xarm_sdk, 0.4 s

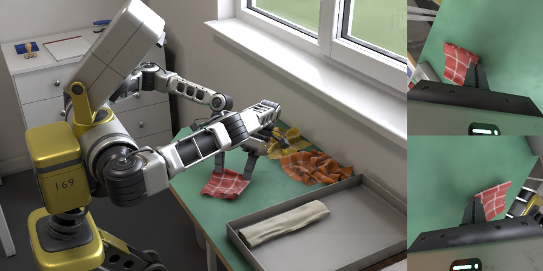R 461 -28 21, -49 -21 -85, -65 -55 52, 3. L 403 41 23, -29 -44 -85, 66 55 -51, 4. Base. Camera -143 -1078 875, 35 79 -50, 90 -43 -5
right.set_servo_cartesian([460.9, -28.4, 21.1, 148.6, 7.7, -54.5])
right.set_gripper_position(26)
left.set_servo_cartesian([402.8, 41.2, 23.2, -148.9, 7.7, 134.2])
left.set_gripper_position(33)
base.move(0.0, 0.0, 0.0)

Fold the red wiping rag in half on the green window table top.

right.set_servo_cartesian([456.4, -32.1, 25.0, 148.7, 7.7, -54.5])
right.set_gripper_position(285)
left.set_servo_cartesian([397.5, 37.5, 27.2, -148.8, 7.5, 134.2])
left.set_gripper_position(261)
